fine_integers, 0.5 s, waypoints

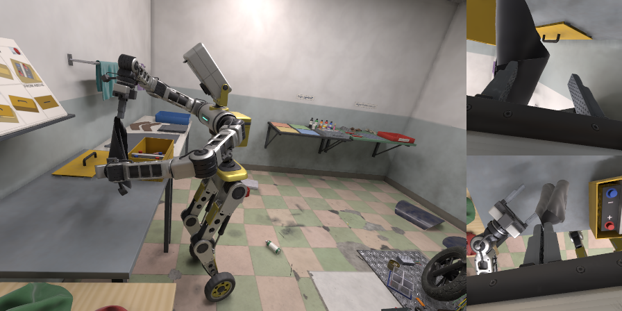R 499 52 1184, 17 11 -98, -30 -94 -16, 2. L 550 114 976, 17 -92 -34, 98 19 0, 74. Base. Camera 492 1041 1400, -45 -82 -35, -89 44 13
49896,5222,118378,-29569,4824,-2348,224,55023,11400,97604,12967,15636,-9092,7400,0,0,0

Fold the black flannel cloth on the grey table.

49894,5178,118398,-29570,4821,-2351,543,55083,11306,97615,12936,15621,-9081,7400,6,2,3
